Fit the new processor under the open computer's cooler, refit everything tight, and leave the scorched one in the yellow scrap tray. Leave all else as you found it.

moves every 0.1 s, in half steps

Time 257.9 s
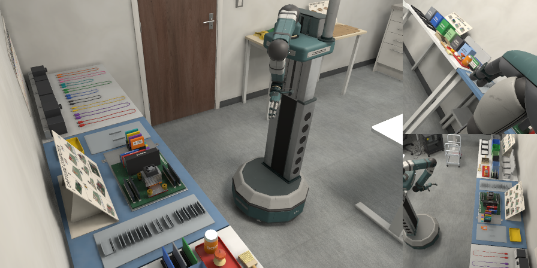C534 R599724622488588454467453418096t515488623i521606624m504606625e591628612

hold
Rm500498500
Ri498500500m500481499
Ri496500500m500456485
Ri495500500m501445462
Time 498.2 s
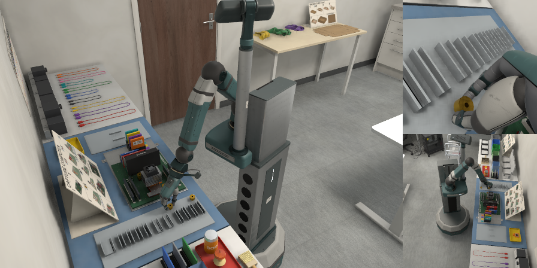C534 R468757491500600500433500425008t515531625i515565626m506543568e514629549

R499474502m500500497
R488456508500502500500
R471444519500506500500m500501498
R449450534500514500500
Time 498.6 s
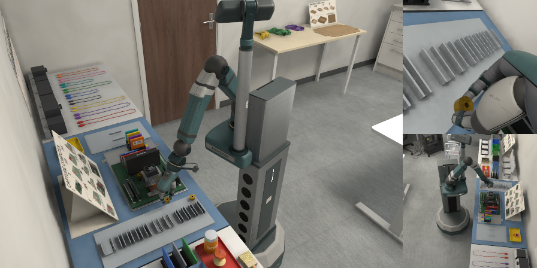C534 R464748494500600500431500427008t515531625i515565626m506544566e517625554

R428466550500518500500
R414476558500522500500
R414482559500520500500
R433498547500516500500
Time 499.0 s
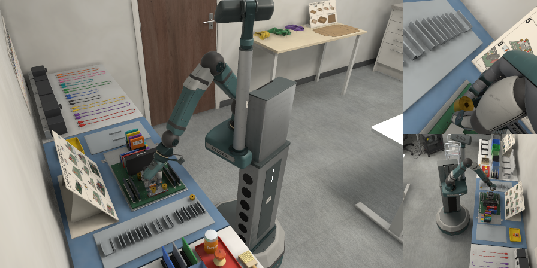C534 R448743505500600500421500438009t515531625i515565626m506544565e513623561

R458520533502510501500
R477524517
hold
hold
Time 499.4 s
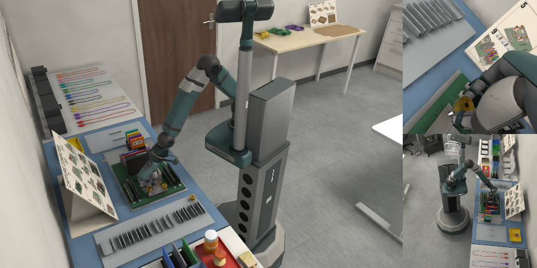C534 R444747508500600500420500440009t515531625i515565626m506544565e509626561

hold
hold
hold
R502506501
R504512501
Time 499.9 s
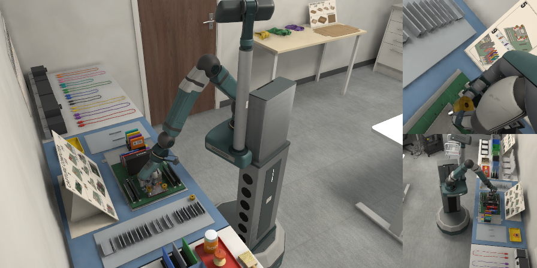C534 R444748508500600500420500440009t515531625i515565626m506544565e509626561

R502514501
R502510501
R502508501500502500500
R502508501
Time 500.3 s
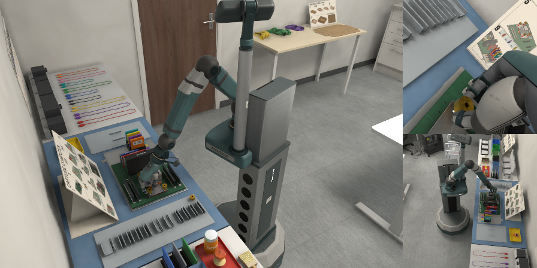C534 R444750508500600500419500441009t515531625i515565626m506544565e508627560

R500508500
R500506500500500500500
hold
Rt500508498m500500499
R500500500
hold
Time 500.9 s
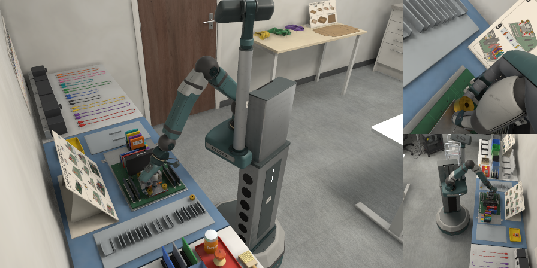C534 R444751508500600500419500441010t515531625i515565626m506544564e507628559

Rt500506499i501494499
Rt500502500i500498500
Rt500499500i500501500
Rt500497500i500503500
Rt500495500i500505500
hold
Rt500496500i500501500m500499503
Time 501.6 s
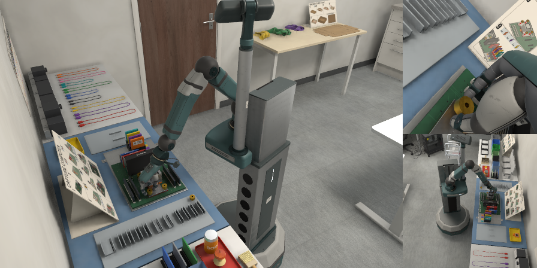C534 R444751508500600500419500441016t515526625i515570626m506544564e507628559

Rt500498499m500500506
Rm500500506
Rt500500499i500499499m500500502
R501500498m500500502
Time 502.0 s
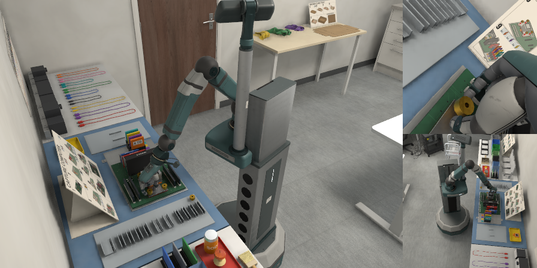C534 R444751508500600500419500441017t515525624i515569625m506544570e507628559

R509498486500496500500m500500502
R516496474500494500500
R512496479500494500500m500500502
R505498491m500500502
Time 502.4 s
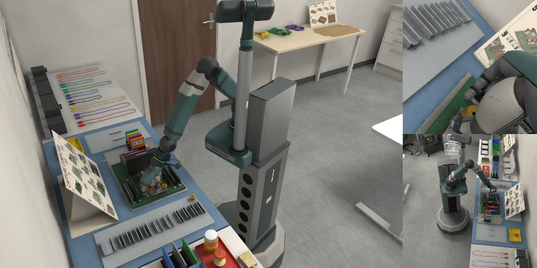C534 R446750504500600500421500438017t515525624i515569625m506544572e508628558

Rm500500502
Rm500500502
Rt501504500i500496500
hold
Rt500504500
